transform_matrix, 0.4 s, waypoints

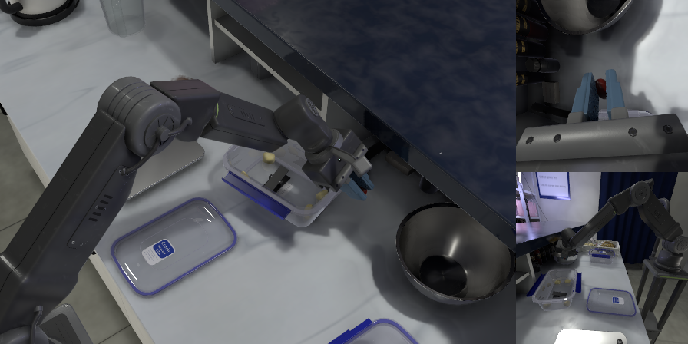R 599 -7 139, 38 -51 -77, -92 -26 -29, 13. Camera 78 -439 936, 38 54 -75, 81 -58 -1
matrix: 0.049 -0.923 0.383 0.599 -0.819 -0.256 -0.513 -0.007 0.572 -0.288 -0.768 0.139; gripper: 0.013

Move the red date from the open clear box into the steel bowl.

matrix: -0.161 -0.798 0.581 0.639 -0.900 -0.123 -0.419 -0.167 0.406 -0.590 -0.698 0.123; gripper: 0.011
